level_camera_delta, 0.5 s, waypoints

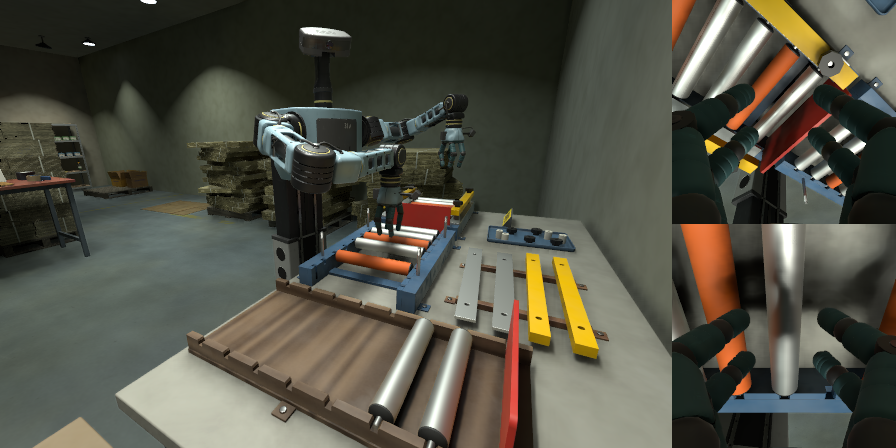R 158 283 891, 0 100 0, -50 0 -87, 46, tips 18 -31 131, 19 31 131, -19 31 131, -19 -31 131. L 449 119 1206, 0 100 0, 16 0 -99, 40, tips 19 28 131, 19 -28 131, -19 -28 131, -19 27 131. Base. Camera 379, -1 28 96, 100 3 0

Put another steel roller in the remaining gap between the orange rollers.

R499500499500500500499t500500500i500500500m500500500r500500500 L499500499500500500500t500500501i500500500m500500500r500500500 B525426531
